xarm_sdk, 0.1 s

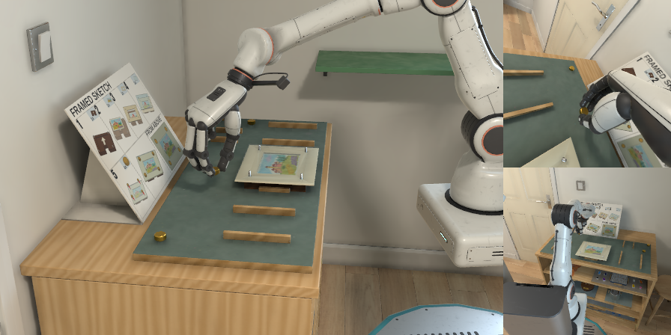R 708 6 103, 2 -1 -100, 87 50 2, 15, tips 22 49 176, 34 85 177, 9 85 177, -14 60 80, -31 59 72. Base. Camera 709 1332 664, -6 -92 -39, -100 7 -1
arm.set_servo_cartesian([708.5, 5.6, 103.5, 179.0, 1.0, 120.0])
arm.set_gripper_position(92)
arm.move_thumb(21.7, 49.3, 175.9)
arm.move_index(33.9, 85.2, 177.5)
arm.move_middle(8.7, 85.3, 177.1)
arm.move_ring(-14.3, 60.2, 79.9)
arm.move_little(-31.2, 59.3, 72.3)
base.move(0.0, 0.0, 0.0)

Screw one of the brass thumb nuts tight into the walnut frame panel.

arm.set_servo_cartesian([665.7, -24.6, 102.5, 179.8, 0.4, 121.6])
arm.set_gripper_position(2)
arm.move_thumb(22.6, 61.8, 171.9)
arm.move_index(32.6, 78.3, 175.4)
arm.move_middle(8.6, 79.7, 175.0)
arm.move_ring(-14.7, 60.5, 79.7)
arm.move_little(-30.4, 58.9, 72.9)
base.move(0.1, 0.2, 0.0)
